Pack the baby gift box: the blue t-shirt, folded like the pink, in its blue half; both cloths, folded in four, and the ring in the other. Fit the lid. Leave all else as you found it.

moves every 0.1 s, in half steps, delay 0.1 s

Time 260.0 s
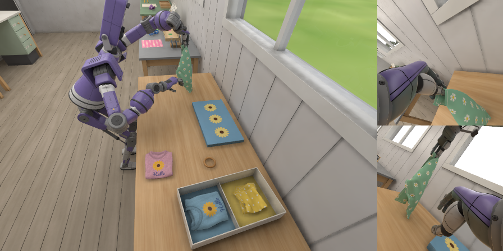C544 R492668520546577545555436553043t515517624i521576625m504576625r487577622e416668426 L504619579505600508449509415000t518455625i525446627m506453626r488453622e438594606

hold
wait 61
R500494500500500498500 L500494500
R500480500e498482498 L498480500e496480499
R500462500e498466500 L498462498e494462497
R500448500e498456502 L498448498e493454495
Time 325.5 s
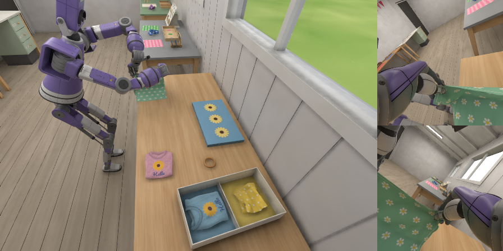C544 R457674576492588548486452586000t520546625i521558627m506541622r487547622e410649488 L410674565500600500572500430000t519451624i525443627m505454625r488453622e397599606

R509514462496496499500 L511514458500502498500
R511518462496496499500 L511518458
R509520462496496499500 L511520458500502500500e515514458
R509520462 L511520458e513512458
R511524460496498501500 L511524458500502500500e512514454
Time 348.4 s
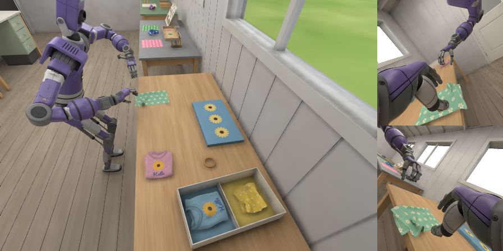C544 R414679500537577552544436563046t515516624i521577625m504577625r487578622e335643410 L403676565518589457465547581046t515484624i521423625m504423625r488422622e337623653

R465516511504506497500e454518516 L477524497493466495500
R469516510502506498500e456520520 L479522497493470495500
R475514507502506498500e462516519 L484518498494476497500
R481512507502504500500e468514516 L486516498496480497500
R484510504502502500500 L490512497497484496500
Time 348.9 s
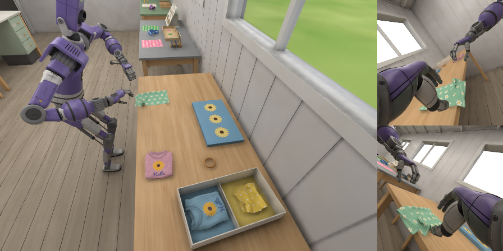C544 R406683502542575552546433558046t515516624i521577625m504577625r487578622e323647414 L398681564533585459447553566046t515484624i521423625m504423625r488422622e328622654

R490506503 L494508499498490498500
R494502503500502500500 L496504501498494500500
L498502500500498500500
hold
hold
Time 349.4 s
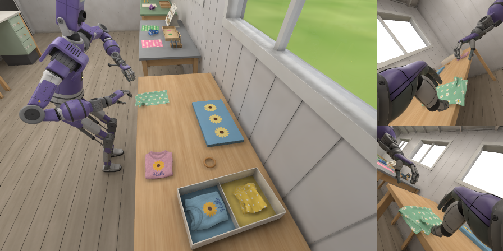C544 R405684503543574552547433557046t515516624i521577625m504577625r487578622e319649417 L397683564537584460443554561046t515484624i521423625m504423625r488422622e327623653

R496506501502500500500t500498500i500502500m500502500r501502500 L498504498500498498500t500502500i500497500m500498500r500498500
R494512503504502497500t500493500i500507500m500507500r501507500 L496510499497494496500t500507500i500493500m500493500r500493499
R491518507505504495500 L492518497493492493500e502512498
R489524511507506493500 L489524495491488489500
R490528515509506493500 L489528491490486487500
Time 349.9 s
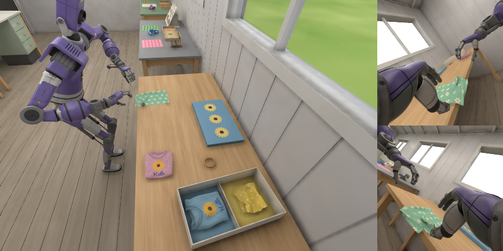C544 R403687504545572553547430555058t515510624i521583625m504584625r488584622e313655423 L396685564542581459442559557058t515489624i521417625m504416625r488416621e327625653

R490532517509506493500 L489534489490484487500
R490532519509508493500 L492534485488484487500
R492532519509508491500 L496536484488484487500
R495532521509508491500 L498536482490484485500
R499534524509508493500 L499538480490482485500
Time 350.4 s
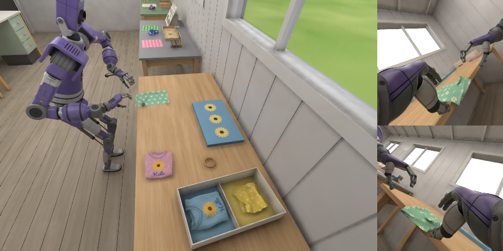C544 R402695509555563555544422545059t515510624i521584625m504584625r488585622e299666447 L394694560557571458443571542059t515490624i521416625m504416625r488415621e330635650

R501534526509508493500e494522559 L503538477490482485500
R505532526507508493500e502518544 L509538475492484485500
R510532527507508493500e507518537 L514540468494484485500
R512530527507508493500e511520535 L520538465494482485500
R511526525505506493500 L524536465492484487500
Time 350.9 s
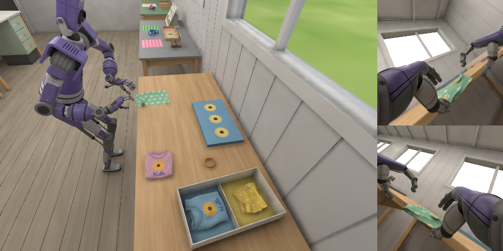C544 R403703516563555555541416536059t515510624i521584625m504584625r488585622e297672463 L397703553572558463448581527059t515490624i521416625m504416625r488415621e335653641

R511522523503506494500 L524532467494486489500e524556449
R510516517503504496500 L519522473497488490500
R508512511 L514516482497492494500
L507508491
R500500502500502500500
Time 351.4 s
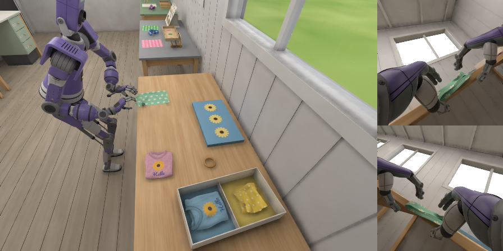C544 R406707520567550555539413532059t515510624i521584625m504584625r488585622e300676472 L402709547581550469453587518059t515490624i521416625m504416625r488415621e340667629

hold
R500500500500500500500
hold
hold
R504502499511500489500 L505504505494500485500
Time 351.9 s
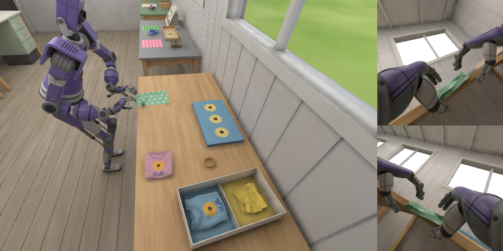C544 R406707520568550554539413531059t515510624i521584625m504584625r488585622e300676473 L402709546581550469453586518059t515490624i521416625m504416625r488415621e340667629

R510502499521500475500e528520531 L509506511488500469500
R512504500523500473500e541524517 L509504511488500467500
R514504500521500475500e545524506 L511502509490500469500
R516502502519500477500e545524508 L513502506490500471500
R516502502517500478500e547522508 L515502506491500475500
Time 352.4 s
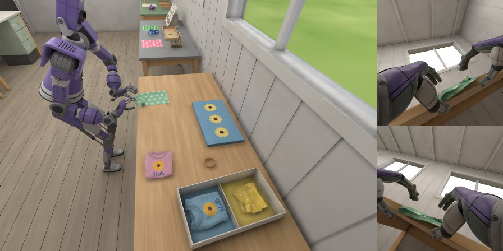C544 R409707521575525561520403516059t515510624i521584625m504584625r488585622e307681477 L405709549590526465476597510059t515490624i521416625m504416625r488415621e342671623

R514502502514500482500e541516507 L515500506491500479500
R512500502511500489500 L513498504494500485500
R508498503 L506498501
R502496502500500498500 L500494500
R500492500 L498492500
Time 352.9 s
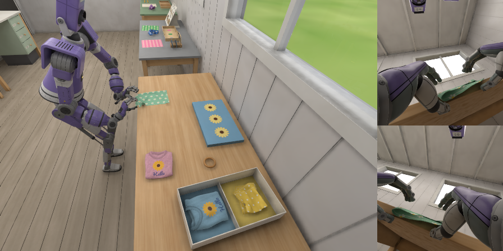C544 R412706521578511562508401506059t515510624i521584625m504584625r488585622e316685479 L408709549592511464490599504059t515490624i521416625m504416625r488415621e345675617

R500490500500500500500 L496490501
R500490500 L496488499
R500490500 L494488499
R498490500 L494490499
R498488500 L494490499
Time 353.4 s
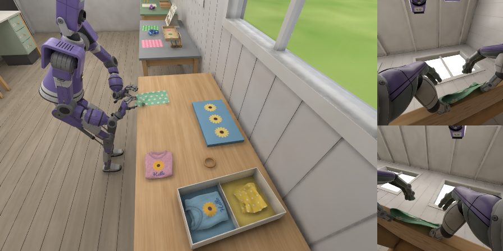C544 R412704521578510562508401507059t515510624i521584625m504584625r488585622e315684479 L406706549593511464490599504059t515490624i521416625m504416625r488415621e344674619

R496488501 L494488499
R496488501 L494488499
R498488500 L498488498
R500488502498500502500 L500488498500500502500
R504486503493500509500 L503486496503500508500
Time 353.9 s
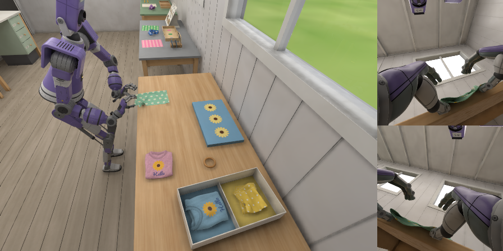C544 R412700521578511562508401507059t515510624i521584625m504584625r488585622e313683479 L405703549593511464490599504059t515490624i521416625m504416625r488415621e343673621

R509484507488500514500 L507484495506500513500
R513484508486500518500 L509484493506500517500e503482524
R513488508484500520500 L509486493507500519500e503482524
R515490508484500518500 L509488493507500519500e501482520
R515494508484500518500 L509488495506500517500
